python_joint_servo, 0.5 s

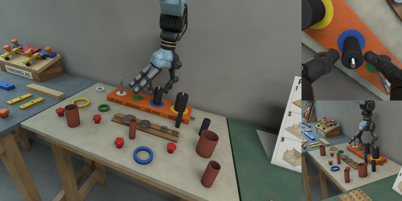R joints 52 47 27 93 -25 48 -132, 660 -386 105, -2 3 -100, -46 89 4, 44, tips 0 -34 175, 30 122 160, 0 32 178, -30 122 160. Torso joints 570. Camera 49 -370 384, 87 2 -49, 9 -99 12
arm.servo_j([0.905, 0.823, 0.475, 1.627, -0.442, 0.837, -2.299])
arm.gripper.move(0.044)
arm.move_thumb(0.000, -0.034, 0.175)
arm.move_index(0.030, 0.122, 0.160)
arm.move_middle(0.000, 0.032, 0.178)
arm.move_ring(-0.030, 0.122, 0.160)
torso.move(0.570)

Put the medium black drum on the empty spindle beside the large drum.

arm.servo_j([0.920, 0.780, 0.496, 1.624, -0.421, 0.883, -2.314])
arm.gripper.move(0.038)
arm.move_thumb(0.000, -0.031, 0.175)
arm.move_index(0.030, 0.124, 0.157)
arm.move_middle(0.000, 0.029, 0.178)
arm.move_ring(-0.030, 0.124, 0.157)
